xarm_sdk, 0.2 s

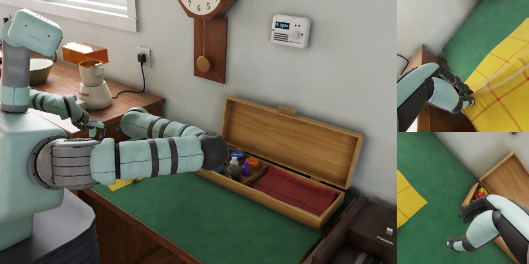R 468 -79 96, -1 2 -100, 100 3 -1, 41, tips 13 13 104, 18 66 105, 3 66 105. L 427 210 67, 0 0 -100, -100 -2 0, 0, tips 14 -29 104, 18 -40 105, 3 -38 105. Base. Camera -225 -896 733, 66 61 -45, 68 -73 0
right.set_servo_cartesian([468.3, -78.7, 96.2, -179.3, -0.9, 91.6])
right.set_gripper_position(432)
right.move_thumb(12.7, 12.6, 104.4)
right.move_index(18.2, 66.2, 104.9)
right.move_middle(3.2, 66.1, 105.2)
left.set_servo_cartesian([427.3, 209.7, 67.3, -179.8, 0.0, -88.6])
left.set_gripper_position(0)
left.move_thumb(13.5, -28.5, 104.3)
left.move_index(18.4, -40.1, 104.9)
left.move_middle(3.2, -37.7, 105.4)
base.move(0.0, 0.0, 0.0)

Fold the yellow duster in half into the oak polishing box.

right.set_servo_cartesian([453.4, -39.8, 90.5, -179.7, -0.3, 91.6])
right.set_gripper_position(465)
right.move_thumb(12.7, 10.8, 104.4)
right.move_index(18.2, 67.0, 104.9)
right.move_middle(3.3, 67.2, 105.2)
left.set_servo_cartesian([427.3, 209.9, 67.2, -179.8, -0.1, -88.6])
left.move_thumb(17.1, -61.7, 87.2)
left.move_index(13.6, -17.3, 91.6)
left.move_middle(5.1, -26.3, 98.1)
base.move(0.0, -0.1, 0.0)
